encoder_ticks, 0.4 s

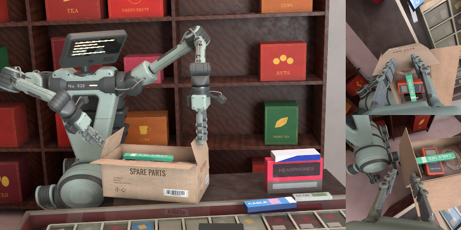R joints 104 -2 -110 54 -25 93 -97, 492 140 759, -61 28 -74, 51 85 -10, 40. L joints -16 125 0 89 125 -75 79, 482 525 764, 0 1 -100, 98 -17 0, 45. Torso joints 142. Camera 2128 595 1240, -97 -10 -23, -9 99 -4
3232,2021,792,2657,1761,3110,949,40,1868,3471,2046,3061,3468,1198,2949,45,142

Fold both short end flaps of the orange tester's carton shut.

3267,1954,763,2679,1720,3018,971,40,1868,3487,2034,3157,3465,1262,3023,45,142
